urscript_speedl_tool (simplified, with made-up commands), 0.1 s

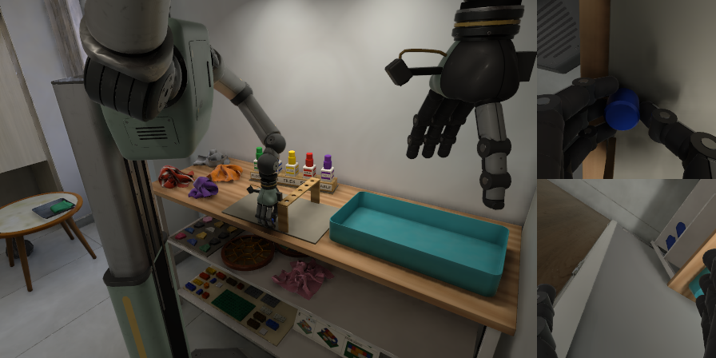R 227 159 369, 0 100 0, 0 0 100, 126, tips 0 -75 145, 23 74 147, 0 74 147, -23 74 147. L -22 644 1047, 0 100 0, 57 0 82, 25, tips 0 19 144, 23 -16 145, 0 -24 147, -23 -15 145. Base. Camera 670, -2 41 91, 100 5 0

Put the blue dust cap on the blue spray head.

right: speedl(in_tool([0.000, 0.000, 0.000, 0.00, 0.00, 0.00]), a=5)
right: rq_move(0)
right: set_thumb([0.000, 0.000, 0.000])
right: set_index([0.000, 0.000, 0.000])
right: set_middle([0.000, 0.000, 0.000])
right: set_ring([0.000, 0.000, 0.000])
left: speedl(in_tool([0.001, 0.001, -0.086, 0.00, 0.00, 0.00]), a=5)
left: rq_move(235)
left: set_thumb([0.000, 0.000, 0.000])
left: set_index([0.000, 0.000, 0.000])
left: set_middle([0.000, 0.000, 0.000])
left: set_ring([0.000, 0.000, 0.000])
set_base([0.000, 0.000, 0.00])
